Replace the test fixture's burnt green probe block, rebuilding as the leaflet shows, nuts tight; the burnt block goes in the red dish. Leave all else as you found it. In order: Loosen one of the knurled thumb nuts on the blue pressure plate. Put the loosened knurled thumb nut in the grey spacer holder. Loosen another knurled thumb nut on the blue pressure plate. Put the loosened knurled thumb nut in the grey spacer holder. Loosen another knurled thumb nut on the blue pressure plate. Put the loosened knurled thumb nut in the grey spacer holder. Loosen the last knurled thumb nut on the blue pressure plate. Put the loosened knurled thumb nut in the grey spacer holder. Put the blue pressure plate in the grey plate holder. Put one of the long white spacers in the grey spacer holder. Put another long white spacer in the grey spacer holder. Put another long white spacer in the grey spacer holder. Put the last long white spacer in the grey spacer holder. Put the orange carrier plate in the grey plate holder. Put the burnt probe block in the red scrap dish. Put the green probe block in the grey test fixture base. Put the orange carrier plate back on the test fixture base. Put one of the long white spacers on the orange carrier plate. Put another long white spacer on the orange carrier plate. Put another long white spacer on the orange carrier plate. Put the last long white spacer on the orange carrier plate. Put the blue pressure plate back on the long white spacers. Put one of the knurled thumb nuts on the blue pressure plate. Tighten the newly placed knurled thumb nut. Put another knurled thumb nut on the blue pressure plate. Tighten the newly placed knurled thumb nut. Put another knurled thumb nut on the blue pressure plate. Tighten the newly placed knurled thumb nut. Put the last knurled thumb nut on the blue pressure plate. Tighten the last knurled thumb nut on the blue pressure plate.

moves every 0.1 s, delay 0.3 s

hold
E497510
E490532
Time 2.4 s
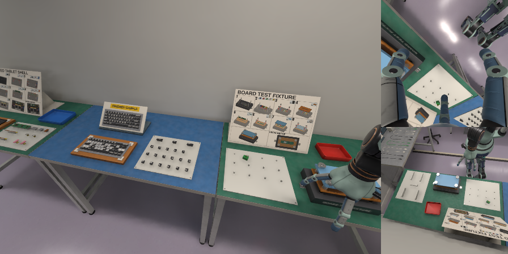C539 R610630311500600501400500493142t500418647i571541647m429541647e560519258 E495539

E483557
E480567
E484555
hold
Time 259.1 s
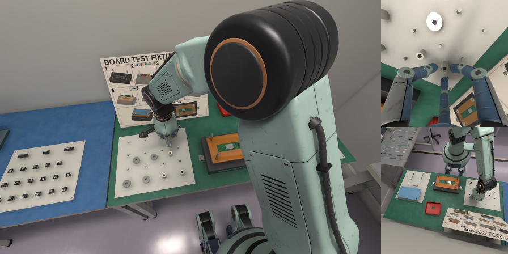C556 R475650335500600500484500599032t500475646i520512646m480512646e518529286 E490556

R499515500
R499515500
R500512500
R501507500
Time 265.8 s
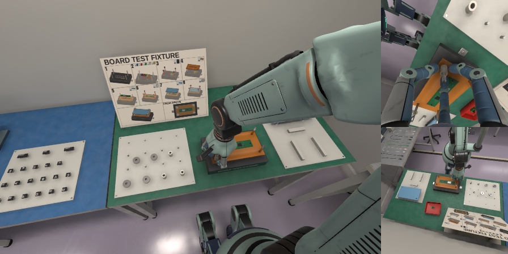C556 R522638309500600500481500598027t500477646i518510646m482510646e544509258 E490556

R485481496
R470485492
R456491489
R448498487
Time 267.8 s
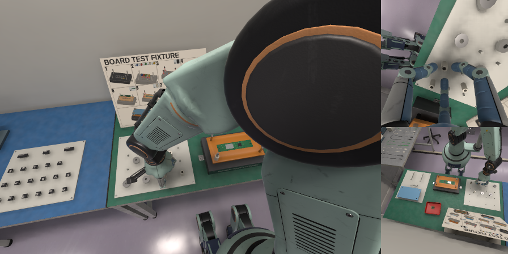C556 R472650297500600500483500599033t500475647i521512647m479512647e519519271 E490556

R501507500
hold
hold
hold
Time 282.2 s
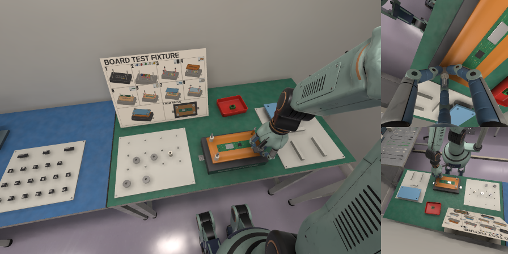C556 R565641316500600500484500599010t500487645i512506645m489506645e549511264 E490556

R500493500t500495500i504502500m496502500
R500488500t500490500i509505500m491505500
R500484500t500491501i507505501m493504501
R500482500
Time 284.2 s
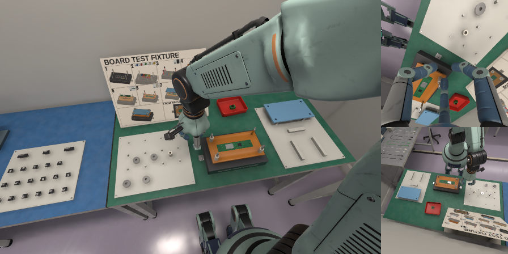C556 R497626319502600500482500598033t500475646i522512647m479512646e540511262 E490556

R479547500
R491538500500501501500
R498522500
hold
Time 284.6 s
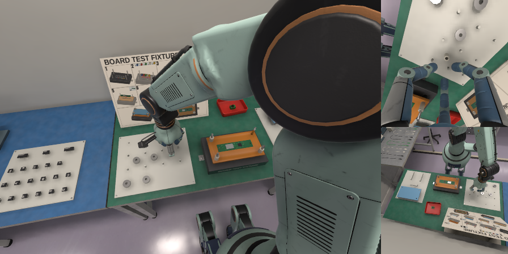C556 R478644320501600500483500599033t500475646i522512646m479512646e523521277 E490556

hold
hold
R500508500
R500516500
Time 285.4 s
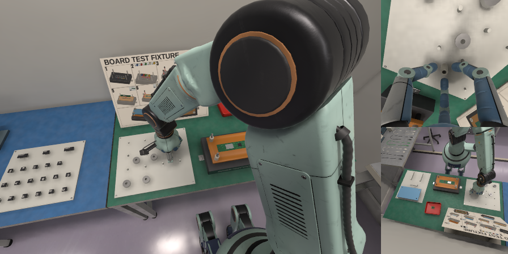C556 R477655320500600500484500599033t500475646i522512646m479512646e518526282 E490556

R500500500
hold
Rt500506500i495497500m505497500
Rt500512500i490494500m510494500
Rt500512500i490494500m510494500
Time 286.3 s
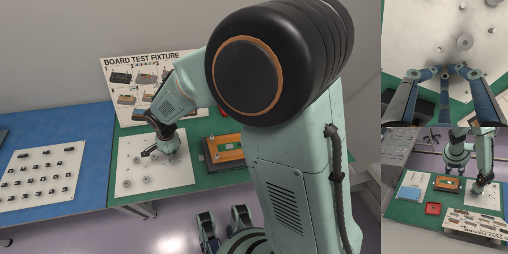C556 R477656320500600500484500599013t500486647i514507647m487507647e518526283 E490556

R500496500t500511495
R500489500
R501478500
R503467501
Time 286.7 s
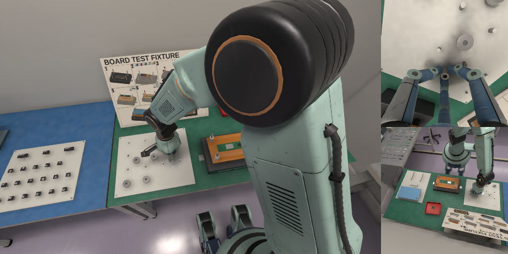C556 R477655320500600500484500599010t500488646i512507645m489506645e518526282 E490556

R509456502
R517449504
R529453506
R541463508
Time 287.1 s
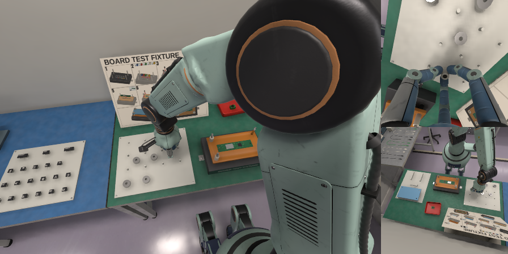C556 R479641320500600500484500599010t500488646i512507645m489506645e525519276 E490556

R551477511
R557489512
R559496512m515494491
R558500511
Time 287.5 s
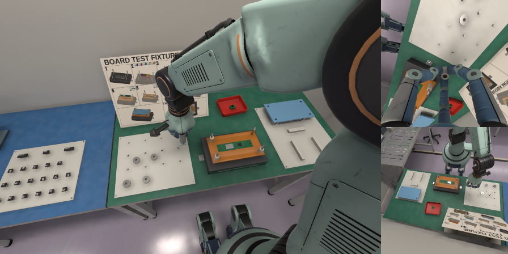C556 R496625324500600500484500599010t500488646i512507645m489506645e537512266 E490556

R559501511
R561501512500500499500
R559501512
R559501512500500499500
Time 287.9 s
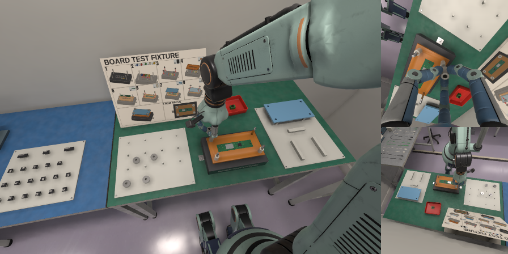C556 R518624328499600500484500599010t500488646i512507645m489506645e542510262 E490556

R559501512
R556503511
R545509509
R529514506
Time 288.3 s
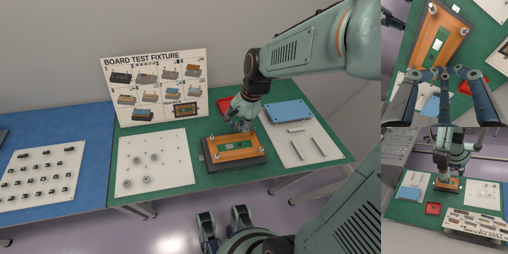C556 R544624333499600500484500599010t500488646i512507645m489506645e546510262 E490556

R514511503
R504504501
hold
hold
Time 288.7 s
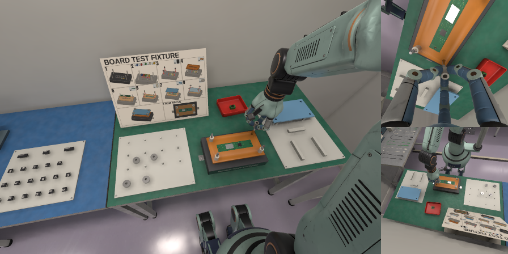C556 R561628336499600500484500599010t500488646i512507645m489506645e549512267 E490556

R501500500
R501501499
R501503499
R501504499
R500505500
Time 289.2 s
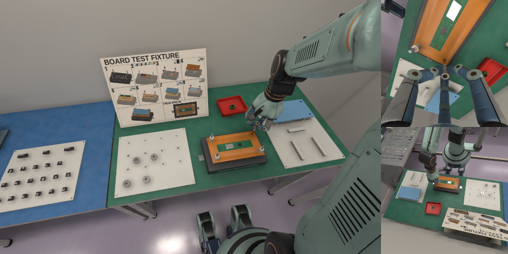C556 R561628336500600500484500599010t500488646i512507645m489506645e549512268 E490556

R500504500
R500502500
Rt500511494i484492491m515494492
hold
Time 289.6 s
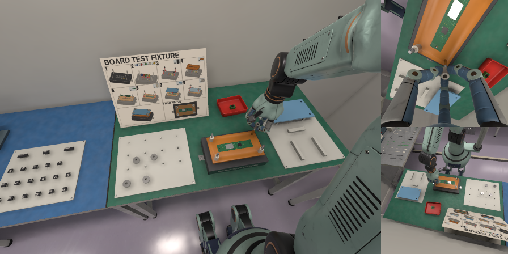C556 R562630335500600500484500599010t500488646i512507645m489506645e549513269 E490556

hold
R500506500
R500512500
R500513500
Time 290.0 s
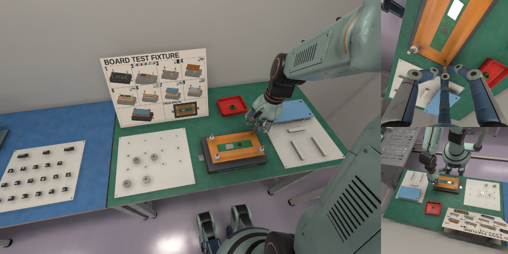C556 R562630335500600500484500599010t500488645i512507645m489507645e549513269 E490556

R500511500
R500511500
R500511500
R500509500
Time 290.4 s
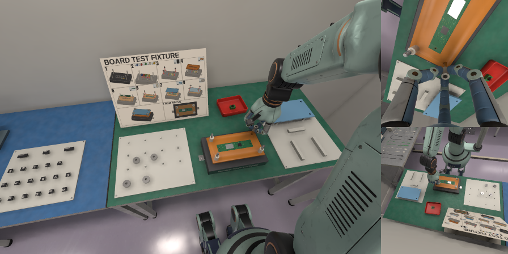C556 R562635335500600500484500599010t500488645i512507645m489507645e550514272 E490556

R500508500
R500508500
R500507500
R500504500
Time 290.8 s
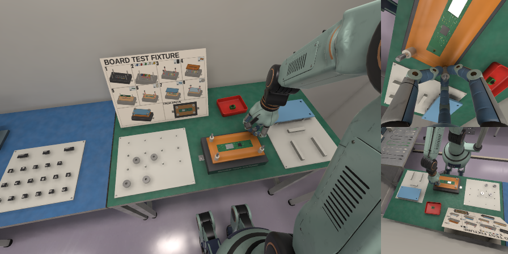C556 R562639335500600500484500599010t500488645i512507645m489507645e550515275 E490556

hold
hold
R500500500500499500500t500505497i492496496m508497496
R500500500500498500500t500499500i499500500m501500500
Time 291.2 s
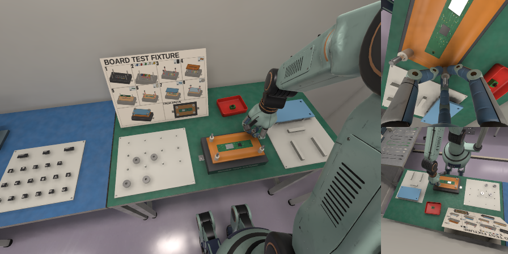C556 R562641335500600500484500599010t500488645i512507645m489507645e550516277 E490556

R500499500500498500500t500498500i502501500m498501500
R500497500500498500500t500496500i503502500m497502500
R500493500t500489500i509505500m491506500
R500489500t500477501i521512500m479512500
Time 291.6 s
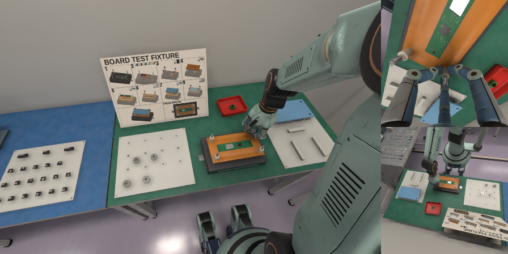C556 R562641335500600500482500598013t500487645i513508646m488507646e550516276 E490556

R500485500t500468501i528516500m471516500
R500482500t500463501i533519501m467518501
R500479500t500462500i534519500m466519500
R502478501500498500500t500473500i527515500m472516500
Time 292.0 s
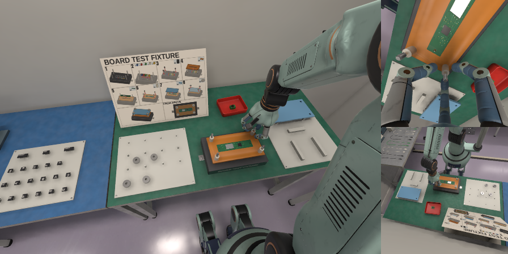C556 R562638335500600500481500598043t500470646i526515646m475515646e550515274 E490556

R512481508500492500500t500483500i516509499m483510499
R525485516499486500500t500491499
R536492523499479500500
R543498527500474500500t500499500
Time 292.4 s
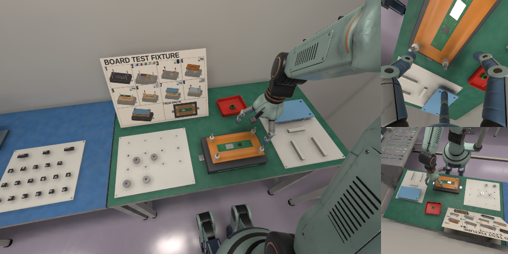C556 R564627337500600500476500597134t500426647i566538647m434538647e550512269 E490556

R545500529500472500500
R546500529500472500500
R546501529501472500500
R545502529501472500500
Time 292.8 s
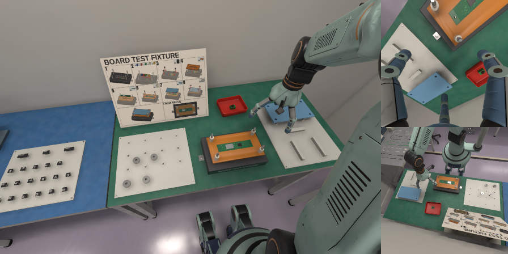C556 R581625348500600499443500582139t500422647i567539647m433539647e556517278 E490556

R545504529501472500500
R545508529501472499500
R544513528501473499500
R542518527501472499500
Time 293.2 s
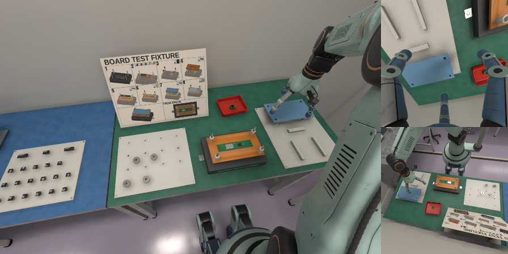C556 R602626360499600499414499551139t500422647i567539647m433539647e566527290 E490556

R536526523501472500500
R530533518501473500500
R518533511501477499500
R508528505501482499500
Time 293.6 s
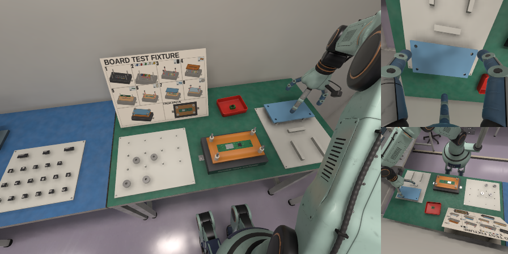C556 R618632370500600499401500515139t500422647i567539647m433539647e575537299 E490556

R501515502501491499500
R500505501
R500500500500500500500
hold
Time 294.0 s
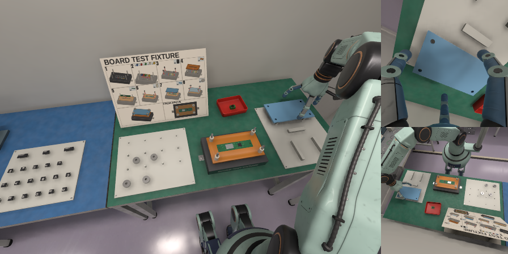C556 R625645374500600500401500484139t500422647i567539647m433539647e583550306 E490556

hold
R499509500
R499517500
R500517500
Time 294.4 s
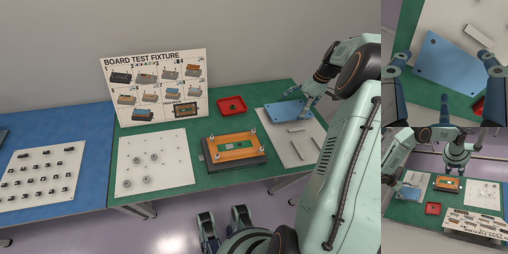C556 R625645374500600500401500484139t500422647i567539647m433539647e583550306 E490556

R500512500
R500506500
R500502500
hold
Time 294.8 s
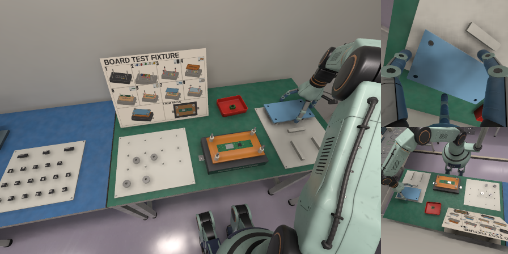C556 R625651374500600500401500484139t500422647i567539647m433539647e583553307 E490556

hold
Rt500503499i493496501m507496501
Ri486492504m514492504
Rt500503499i486492503m514492503
Rt500504500i487493502m514492502
Ri485494502m515494502
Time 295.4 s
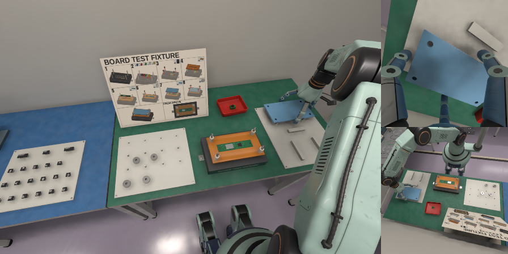C556 R625652374500600500401500484133t500424647i564537647m436537647e584553308 E490556

Rt500506501
Rt500508501
Rt500510501
Rt500512502
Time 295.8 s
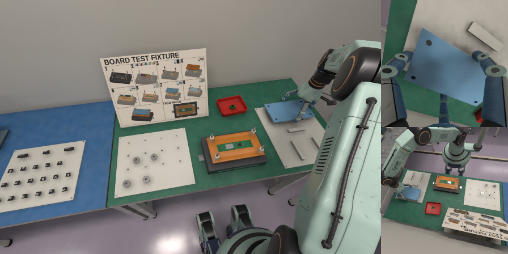C556 R625652374500600500401500484124t500427646i560533649m439533649e584553308 E490556

Rt500513502
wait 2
R500497500
R500492500
R500484500
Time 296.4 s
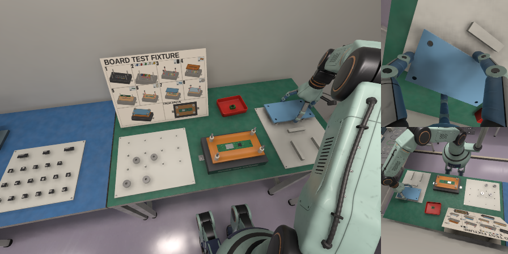C556 R625652374500600500401500484124t500429646i560534649m439534648e584553308 E490556

R500477500
R498466499
R494457496
R484452489
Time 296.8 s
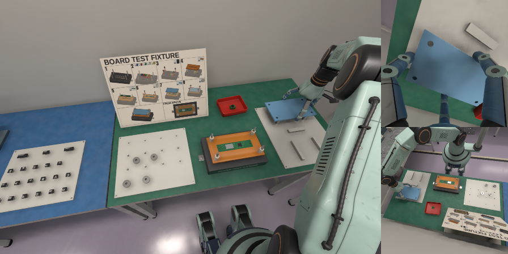C556 R625646374500600500401500484124t500430646i560535649m439535648e583550306 E490556

R474456482
R463467475
R455481469
R451491466
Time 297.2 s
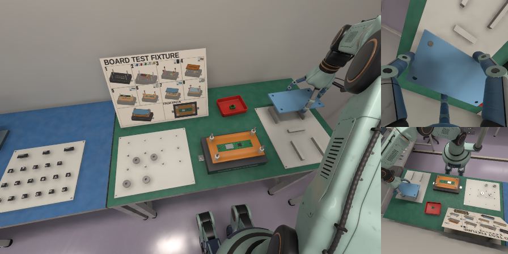C556 R618627370500600500401500484124t500430646i560535649m439535648e576537299 E490556

R450497465
R450500465
R449500465
R450499466
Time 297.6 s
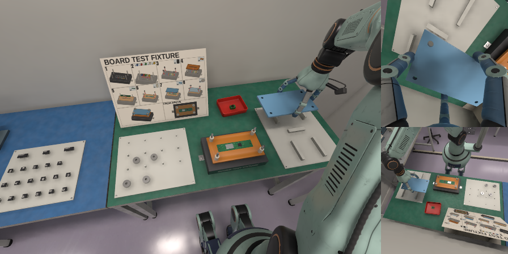C556 R598622356501600501401501484124t500430646i560535649m439535648e563522285 E490556

R451499466
R451499465
R451500466
R451503466
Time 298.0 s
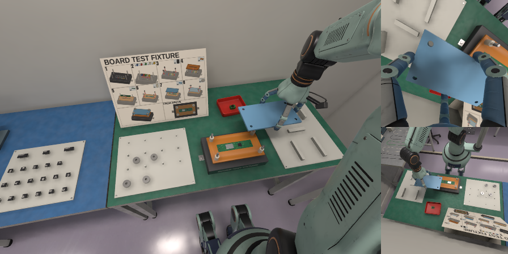C556 R576622341501600501401501484124t500430646i560535649m439535648e552513271 E490556

R455508468
R469516479
R484522490
R494517496
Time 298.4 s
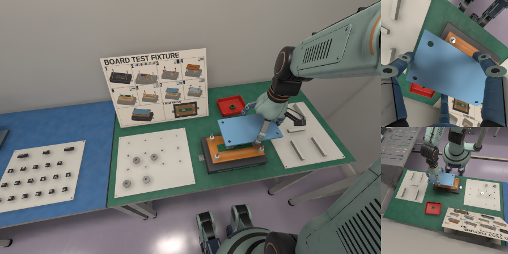C556 R557623328501600500401501484124t500430646i560535649m439535648e548509260 E490556

hold
hold
hold
R500500501500501500500
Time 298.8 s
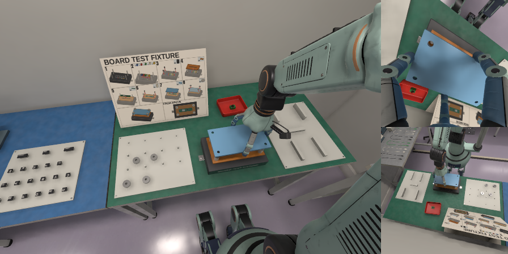C556 R551630324500600500401500484124t500430647i560535649m439535648e547509259 E490556

R500501501
R500502501
R500503500
R500504500
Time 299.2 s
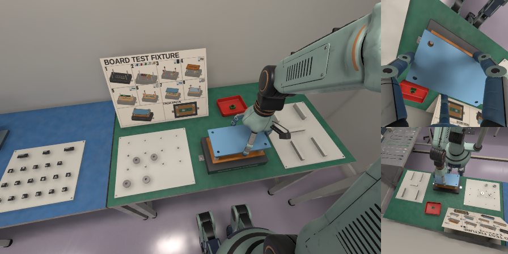C556 R551630324500600500401500485124t500430647i560535649m439535648e547509260 E490556

R500505500
R500506500
R500506500
hold
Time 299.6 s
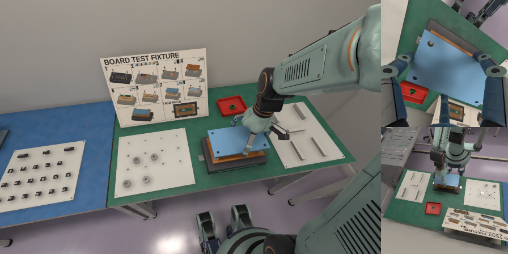C556 R551632324500600500401500484124t500430647i561535649m440535648e547510261 E490556

hold
hold
R500502500
R500504500
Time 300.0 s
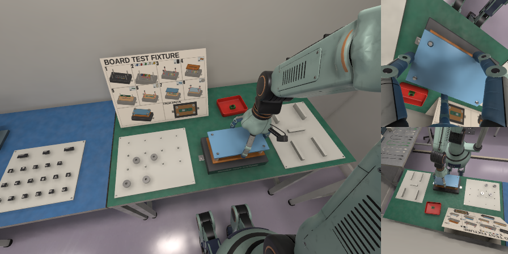C556 R551634324500600500401500484124t500430647i561535649m440535648e547510262 E490556

R500503500
R499501501
R499500500
hold
R500500499
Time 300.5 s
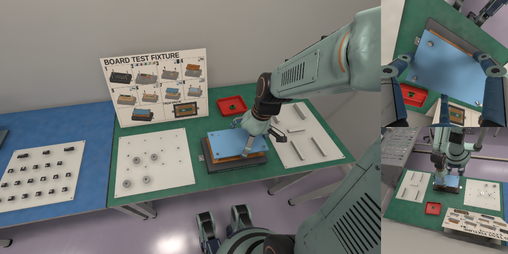C556 R551635324500600500401500484124t500430647i561535649m440535648e547510263 E490556

R501500499
R501500500
hold
R500501501
R499502500
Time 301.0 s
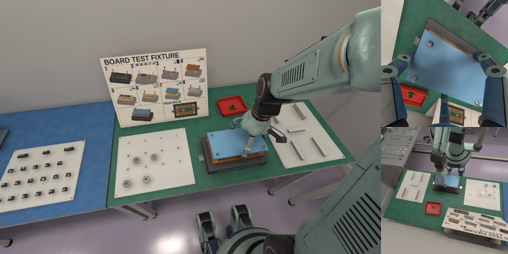C556 R551636324500600500401500485124t500430647i561535649m440535648e547511264 E490556

R499503500
R500504500
hold
hold
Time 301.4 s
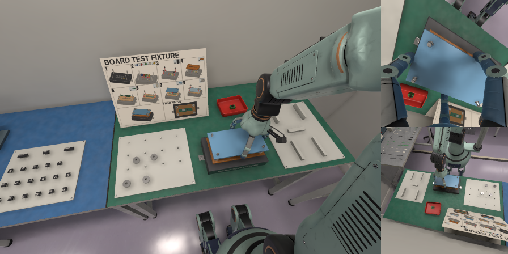C556 R551636324500600500401500484124t500430647i561535649m440535649e547511264 E490556

hold
R500501500t500499500i493496501m507496501
Rt500500499i500500501m501500500
R500500500t500498500i502501500m498501500
Rt500498500i502502500m498502500
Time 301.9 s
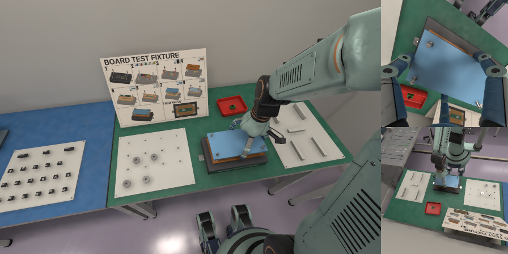C556 R551637324500600500401500484125t500429646i561535648m439535648e547511265 E490556

Rm498501501
Rm500500501
Rt500497501m501499500
Ri501500499m500500499
R500497500t500498500i501501498m498501498
R500492500
R500485500i502501499m498501499
R500478500
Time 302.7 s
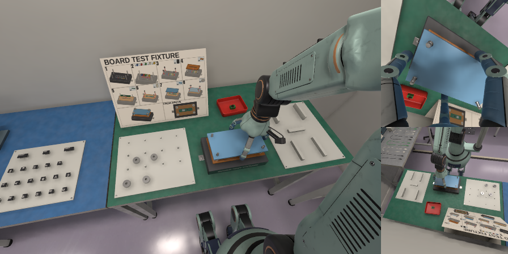C556 R551637324500600500401500485132t500424647i564536648m437536648e547511265 E490556

R500480500
Rm499500500
R500499500
R500500500
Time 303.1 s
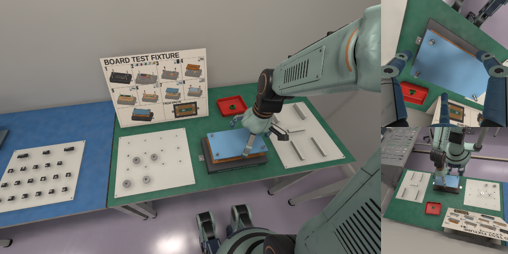C556 R551630324500600500401500485135t500424646i565537647m435538647e547509259 E490556

hold
R493497499500503500500t500513501i490494500m510495500
R480491498500508500500
R465490497500514500500t500511500i490495500m509495500
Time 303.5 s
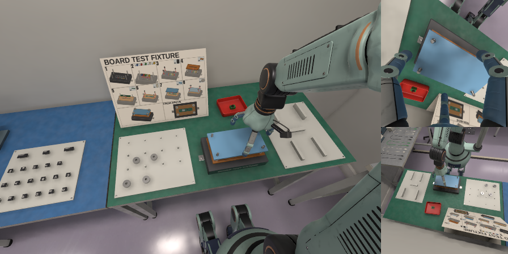C556 R551629324500600500401500485136t500424646i566538647m434538647e547509258 E490556

R450494495500519500500t500505500i490495500m509495500
R442499494500521500500t500503500i490494500m509494500
R439500494500522500500t500504500i490494500m509495500
R439501494500523501500t500506500i490494500m509495500
